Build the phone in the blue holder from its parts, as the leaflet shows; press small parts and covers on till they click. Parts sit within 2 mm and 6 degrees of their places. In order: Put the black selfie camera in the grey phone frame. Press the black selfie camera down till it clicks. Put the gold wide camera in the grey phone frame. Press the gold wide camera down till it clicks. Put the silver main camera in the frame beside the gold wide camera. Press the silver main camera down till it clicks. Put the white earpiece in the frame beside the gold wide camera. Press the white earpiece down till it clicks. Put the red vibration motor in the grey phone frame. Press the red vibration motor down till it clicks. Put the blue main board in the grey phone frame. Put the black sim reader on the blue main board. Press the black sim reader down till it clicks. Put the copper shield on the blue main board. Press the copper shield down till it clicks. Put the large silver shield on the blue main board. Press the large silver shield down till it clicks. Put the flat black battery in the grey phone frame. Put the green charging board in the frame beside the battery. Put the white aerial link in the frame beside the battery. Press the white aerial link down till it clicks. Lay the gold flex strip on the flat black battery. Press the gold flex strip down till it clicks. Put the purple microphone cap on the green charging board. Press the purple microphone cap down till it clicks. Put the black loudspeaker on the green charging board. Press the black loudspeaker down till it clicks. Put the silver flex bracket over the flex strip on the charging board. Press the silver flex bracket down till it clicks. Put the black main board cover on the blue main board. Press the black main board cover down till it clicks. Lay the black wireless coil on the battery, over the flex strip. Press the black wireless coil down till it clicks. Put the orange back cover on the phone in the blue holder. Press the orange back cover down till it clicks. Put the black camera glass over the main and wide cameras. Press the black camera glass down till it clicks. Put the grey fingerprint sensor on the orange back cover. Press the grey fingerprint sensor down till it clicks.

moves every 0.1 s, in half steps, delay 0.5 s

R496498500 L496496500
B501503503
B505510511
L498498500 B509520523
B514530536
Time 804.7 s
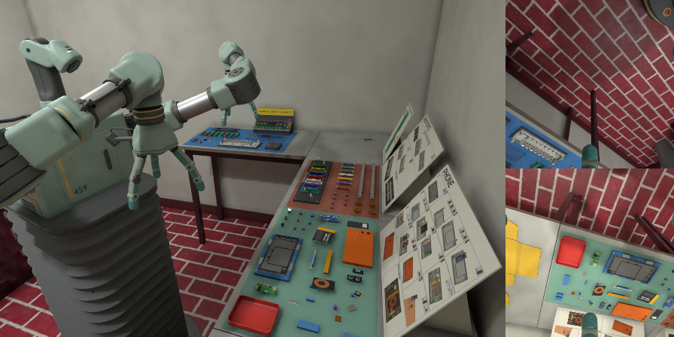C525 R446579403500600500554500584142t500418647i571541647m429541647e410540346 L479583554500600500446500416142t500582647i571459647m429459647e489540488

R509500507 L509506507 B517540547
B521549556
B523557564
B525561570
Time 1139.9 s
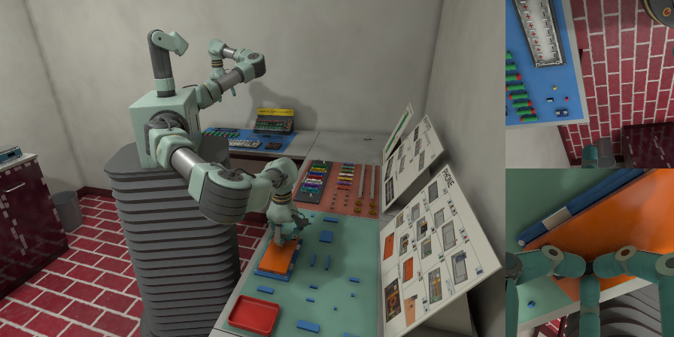C525 R515654447501600503401502485009t500487633i510506632m489507633e482577385 L452583664500600500505500400142t500582647i571459647m429459647e499541616

R498508500
hold
hold
R498498500
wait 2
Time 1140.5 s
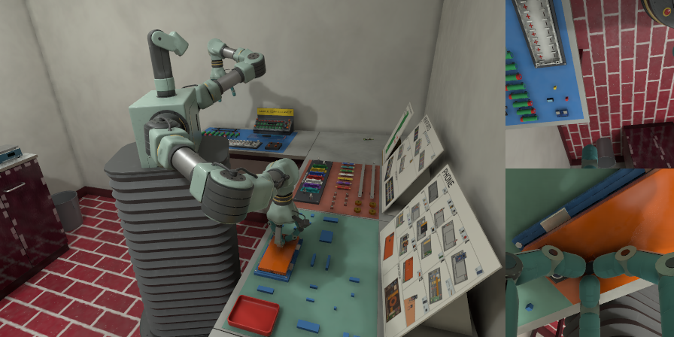C525 R515655447500600502401500484009t500487633i510506632m489507633e483578386 L452583664500600500505500400142t500582647i571459647m429459647e499541616

R500498500502500500500
R500498500502500498500
R498500498
R498500500
hold
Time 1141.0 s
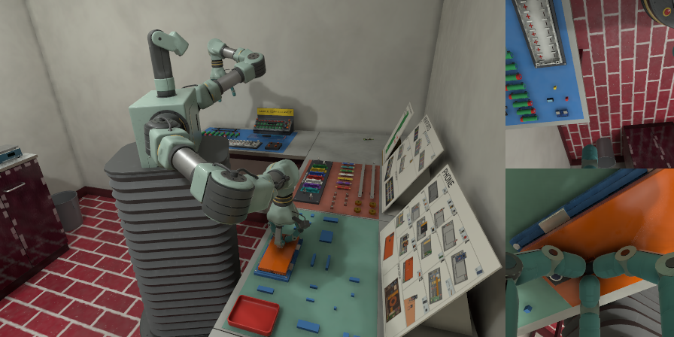C525 R515656447499600502401500484009t500487633i510506632m489507633e483578386 L452583664500600500505500400142t500582647i571459647m429459647e499541616

R498500500i499499499m502498499
Rt500501500i500499500m501499500
Rt500499500i501500500m499500500
Rt500498500i502501500m498501500
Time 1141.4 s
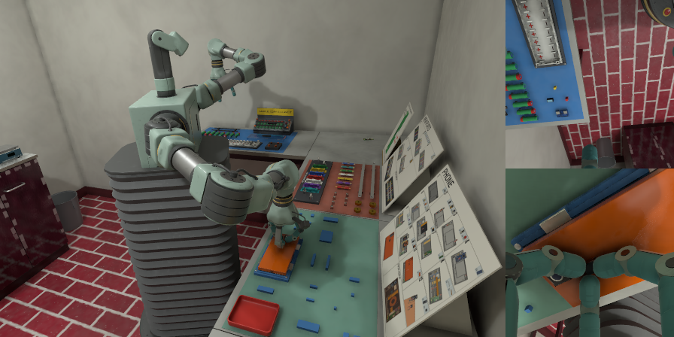C525 R515656447500600503401501484009t500487632i510506632m489507633e482578386 L452583664500600500505500400142t500582647i571459647m429459647e499541616

hold
Ri502502500
Rt500499500
hold
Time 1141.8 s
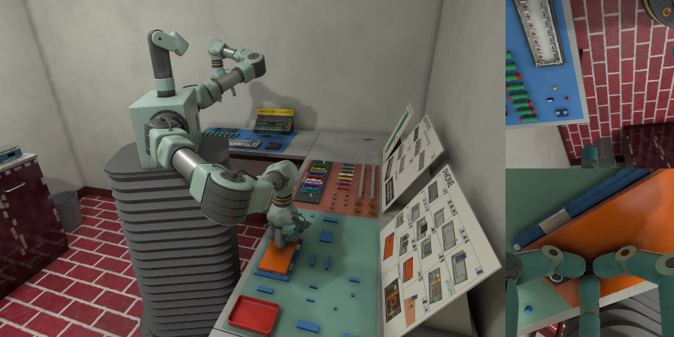C525 R515656447500600503401501484009t500487633i510506632m489506633e482578386 L452583664500600500505500400142t500582647i571459647m429459647e499541616

hold
R498490500
R498484500t500504500i497498500m504498500
R500484500t500505500i496497500m505498500
R498490498498500500500t500505500m505498500
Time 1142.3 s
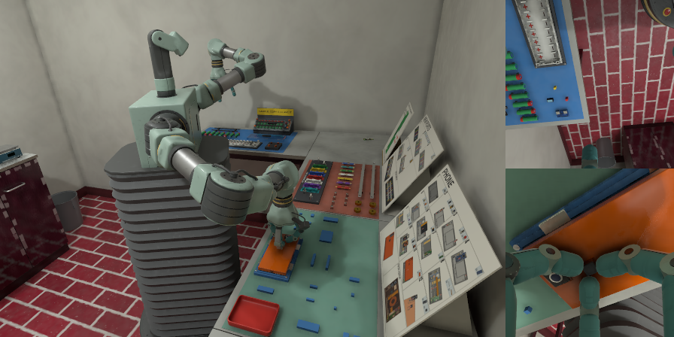C525 R515657447500600503401501484014t500485633i513508632m487507633e482578386 L452583664500600500505500400142t500582647i571459647m429459647e499541616

Rt500505500i496497500m505497500
R496498498496500500500t500505500i496498500m505497500
Rt500505500i496498500m505497500
R498498500496500500500t500502500m502499499
R498502500t500503498i496498497m505497496
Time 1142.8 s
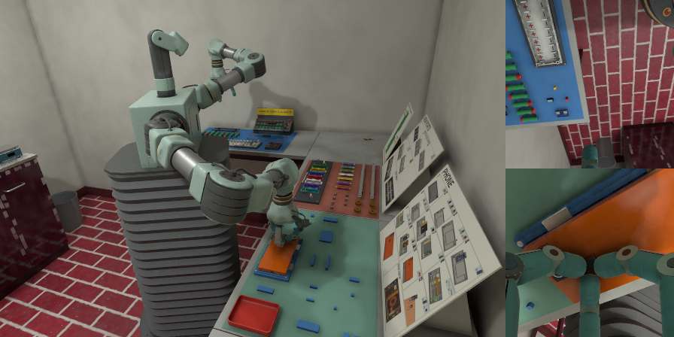C525 R515655447500600503401501484007t500489633i510506633m490506633e482578386 L452583664500600500505500400142t500582647i571459647m429459647e499541616

R498508500t500504497i495497497
R498512498
R498514498t500503498
R498516498t500504497i495497496m506496496
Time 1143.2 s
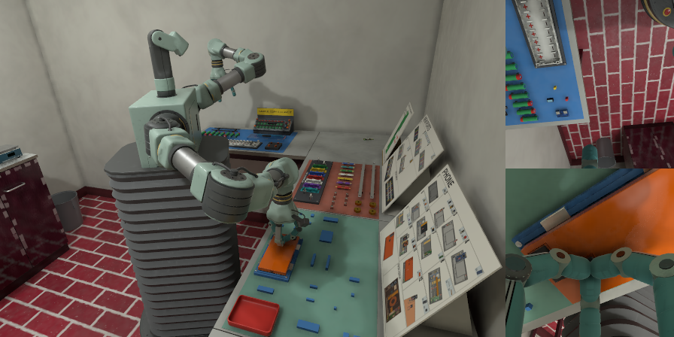C525 R515655447500600501401500484000t500493634i508504634m494504634e483577386 L452583664500600500505500400142t500582647i571459647m429459647e499541616

R498520498t500506496i492495494m508494494
R498520498t500507496i491495494m509494494
R500518498
R500518496t500506497
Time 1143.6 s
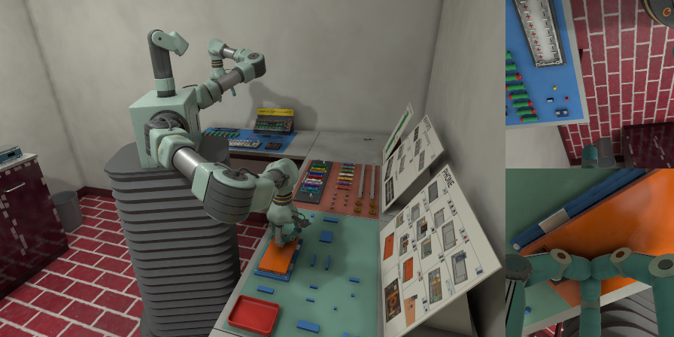C525 R515656447500600500401500484000t500493633i507504633m494504633e483578387 L452583664500600500505500400142t500582647i571459647m429459647e499541616

hold
R498510496
R498502496
R498492496
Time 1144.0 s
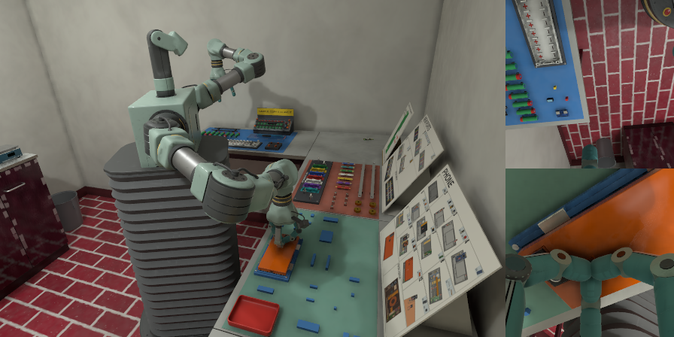C525 R515656447500600500401500484000t500494632i508505632m495504632e483579387 L451583664500600500505500400142t500582647i571459647m429459647e499541616

R500484496
R500476498
R496470498m508494493
R496466500
R496468500
R500478500
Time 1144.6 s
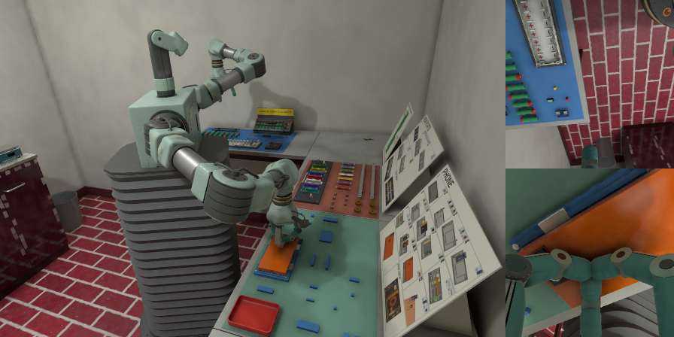C525 R515656447500600500401500484000t500494633i507504633m495504633e484578387 L452583664500600500505500400142t500582647i571459647m429459647e499541616

hold
Rt500505497i493496496m506496495
R498496500t500503498i496498497m504497497
Rt500502498m503498497e504492502
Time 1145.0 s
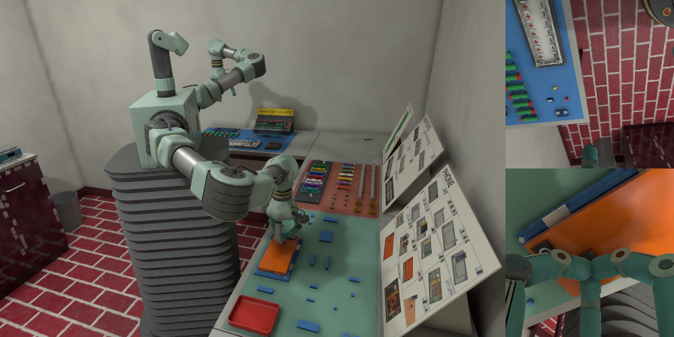C525 R515651447500600500401500484000t500493633i507504633m495504633e483576386 L452583664500600500505500400142t500582647i571459647m429459647e499541616

hold
hold
hold
R500484498t500501499i497498498m503498498
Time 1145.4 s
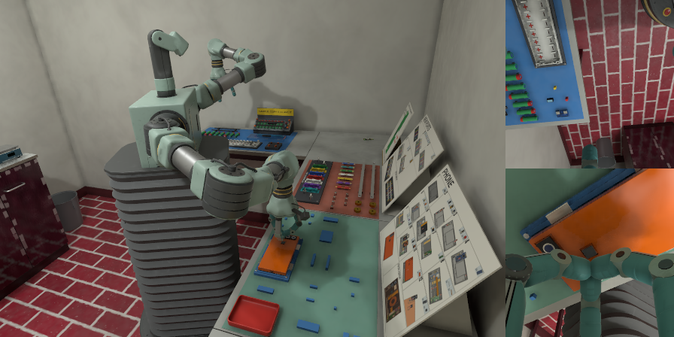C525 R515650447500600500401500484000t500493633i507504633m495504634e483575386 L452583664500600500505500400142t500582647i571459647m429459647e499541616

R500468498t500487510i510505509m490506509
R501444492t500455518i540523518m459524518
R505428486t500436514i560535513m438536512
R514418469t500443504
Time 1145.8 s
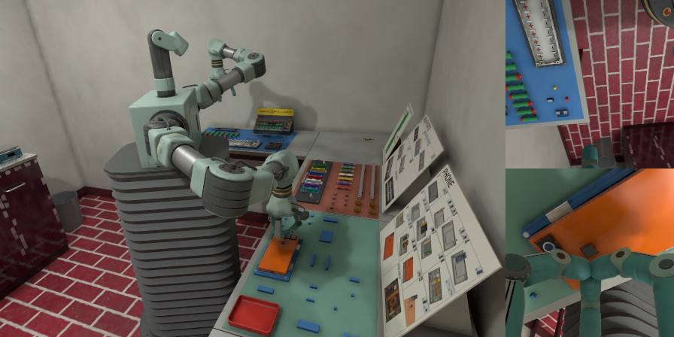C525 R515649447500600500401500484000t500493633i507504633m494504633e483574386 L452583664500600500505500400142t500582647i571459647m429459647e499541616

R523418452t500464496i531518496m468518495
R532426436
R535434427t500495498i505503498m495502498
R537442427
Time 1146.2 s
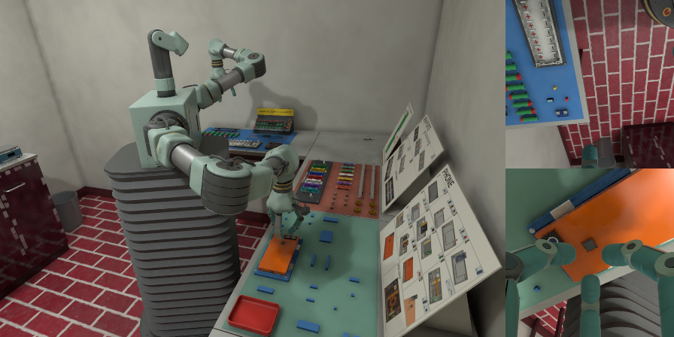C525 R515645447500600500401500484026t500478644i518510643m483511643e482572386 L452583664500600500505500400142t500582647i571459647m429459647e499541616

R535450431
R528460444
R519470459
R510482475
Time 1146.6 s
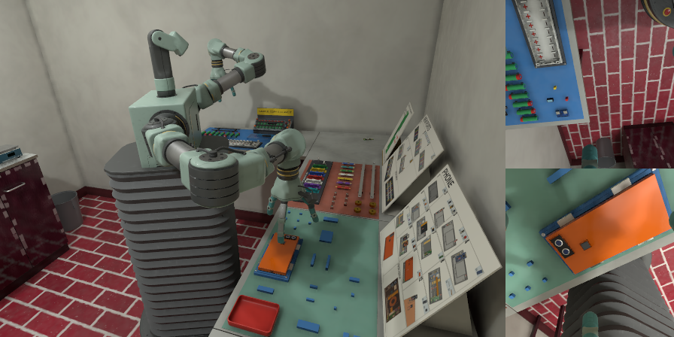C525 R519631438500600500401500484142t500418647i570540647m430541647e477566383 L452583664500600500505500400142t500582647i571459647m429459647e499541616

hold
hold
hold
hold
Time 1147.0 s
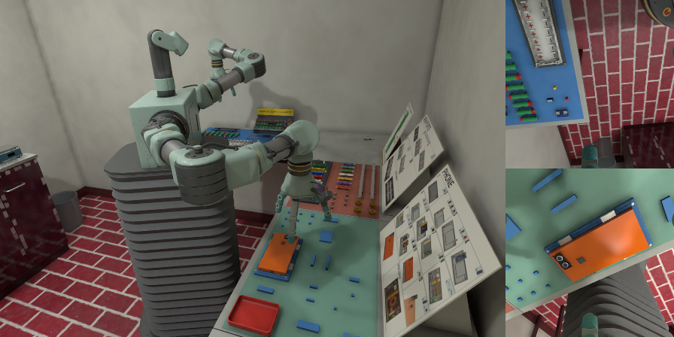C525 R525623427500600501401500484142t500418647i571541647m429541646e473563380 L452583664500600500505500400142t500582647i571459647m429459647e499541616

hold
R498498502
hold
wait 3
R496496500
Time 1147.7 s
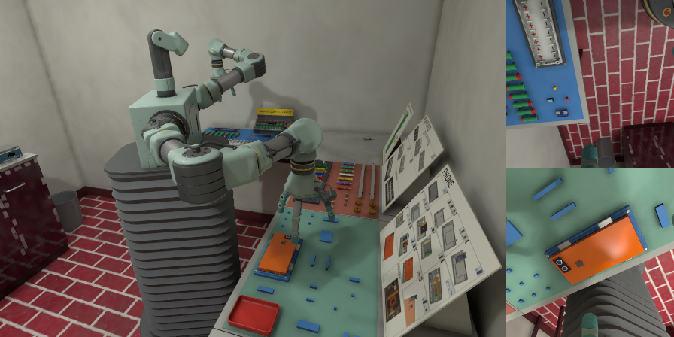C525 R526621425500600500401500484142t500418647i571541647m429541646e472562380 L452583664500600500505500400142t500582647i571459647m429459647e499541616

hold
hold
R498498500
hold
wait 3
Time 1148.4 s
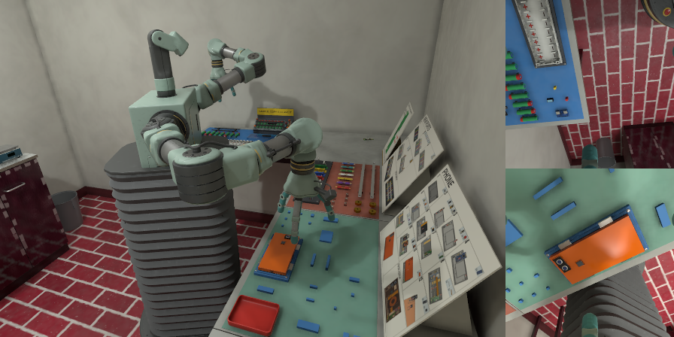C525 R526621425500600500401500484142t500418647i571541647m429541646e472562380 L452583664500600500505500400142t500582647i571459647m429459647e499541616

hold
hold
hold
hold
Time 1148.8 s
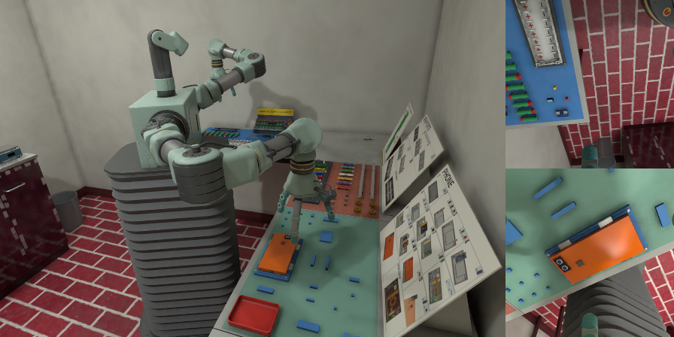C525 R526621425500600500401500484142t500418647i571541647m429541646e472562380 L452583664500600500505500400142t500582647i571459647m429459647e499541616

hold
hold
hold
hold
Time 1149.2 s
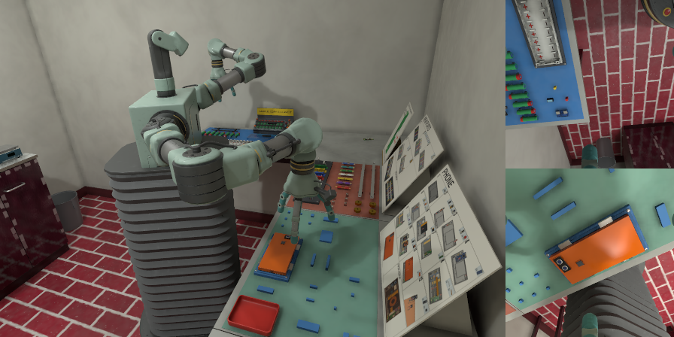C525 R526621425500600500401500484142t500418647i571541647m429541646e472562380 L452583664500600500505500400142t500582647i571459647m429459647e499541616

done
